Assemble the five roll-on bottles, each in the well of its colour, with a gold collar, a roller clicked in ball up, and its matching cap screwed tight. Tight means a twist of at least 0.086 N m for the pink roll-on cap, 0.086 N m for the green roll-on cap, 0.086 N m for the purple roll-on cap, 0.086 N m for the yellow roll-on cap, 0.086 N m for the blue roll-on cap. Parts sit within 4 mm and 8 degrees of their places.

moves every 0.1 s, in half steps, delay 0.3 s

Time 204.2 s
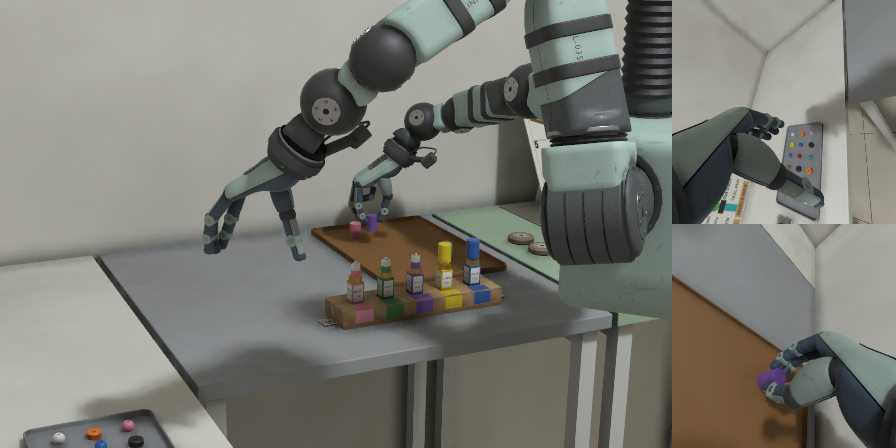C517 R516647750501600500401501490014t513524604i520550605m505552605r492534552e580579702 L477598553500600499592500461081t513510603i518411604m503411605r489410602e556513554

hold
R502494495t501512497i499494498r500501498
R504484492m500493497
R503470484500498500500t501513496
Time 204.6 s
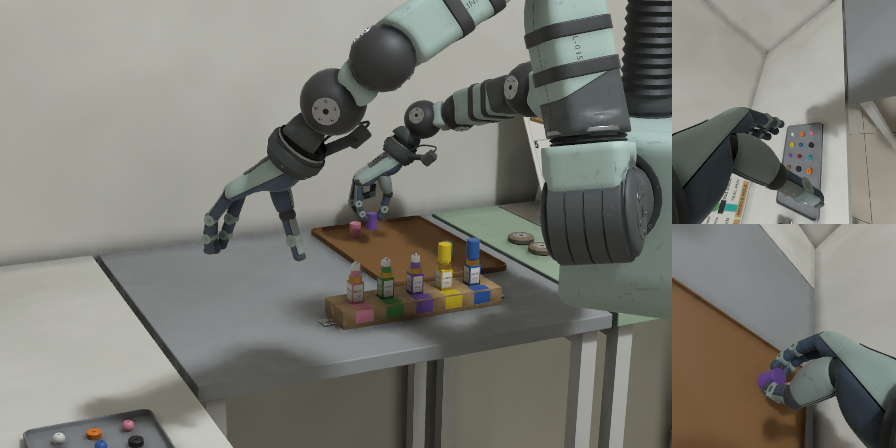C517 R516647750501600500401501490014t513524604i520550605m505551605r492534550e580578702 L477598553500600499592500461081t513510603i518411604m503411605r489410602e556513554

R508456461500490500500r500501499
R512446437500484500500
R517446414502478499500t501513496
R521454400502474499500t501515496i499493498m499492497r500501499
